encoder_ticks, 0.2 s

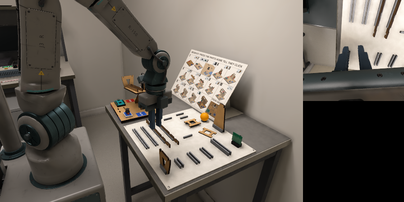R joints 45 7 46 133 -10 44 -97, 387 -18 996, -2 -4 -100, 97 25 -3, 18. Torso joints 527. Base. Camera 123 -554 1370, 38 82 -43, 90 -43 -1
2562,2123,2568,3562,1937,2550,946,18,527,0,0,2048

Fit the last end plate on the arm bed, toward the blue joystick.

2611,2140,2517,3576,1936,2512,924,18,527,0,0,2048
